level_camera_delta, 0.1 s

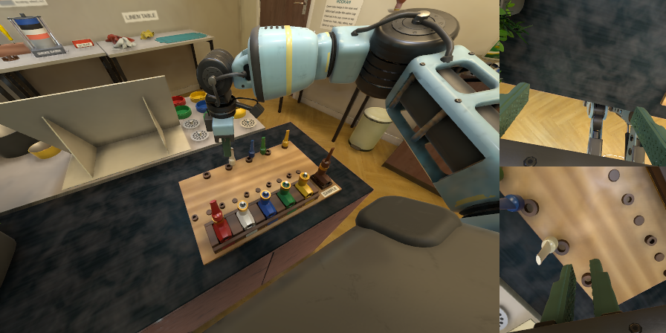R -66 331 365, -1 100 0, 10 0 -99, 17. L -375 205 40, 0 100 0, 88 0 48, 110. Base. Head -29 48. Camera 466, 0 74 67, 100 0 0

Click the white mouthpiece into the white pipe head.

R501517541501510500500 L500500500
